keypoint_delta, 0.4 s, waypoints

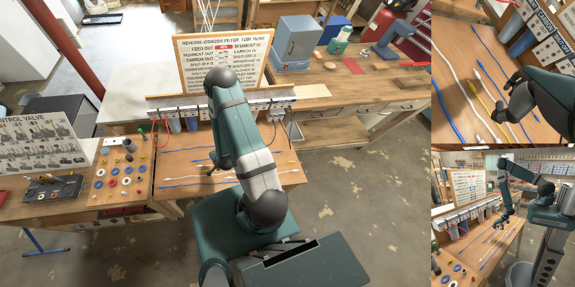R -3 875 404, 5 100 -4, -40 6 92, 18, tips 17 23 107, 17 70 108, 7 44 74. Base. Head -18 58. Camera 980, 0 85 53, 100 0 0

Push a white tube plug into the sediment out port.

R591539463442501511475497508t500500500i500500500m500500500 B500500500
